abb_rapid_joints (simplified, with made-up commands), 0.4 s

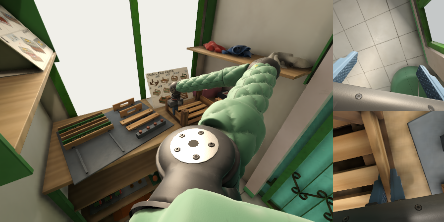R joints 77 115 -103 97 93 -65 23, 291 -935 46, -1 0 -100, 67 74 0, 8. L joints -16 76 -3 137 58 -91 60, 457 466 51, 6 16 -98, 25 -96 -15, 110. Torso joints 702. Base. Head -72 34. Camera 82 -86 660, 26 -78 -56, -95 -31 0
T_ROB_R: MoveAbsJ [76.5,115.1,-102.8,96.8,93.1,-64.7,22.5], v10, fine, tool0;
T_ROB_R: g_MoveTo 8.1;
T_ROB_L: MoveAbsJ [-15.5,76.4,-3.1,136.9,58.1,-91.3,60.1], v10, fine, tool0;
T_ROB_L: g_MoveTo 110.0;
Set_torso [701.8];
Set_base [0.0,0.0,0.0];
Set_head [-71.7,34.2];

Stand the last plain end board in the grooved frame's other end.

T_ROB_R: MoveAbsJ [76.4,114.8,-103.5,96.6,93.2,-64.0,22.5], v20, fine, tool0;
T_ROB_R: g_MoveTo 22.1;
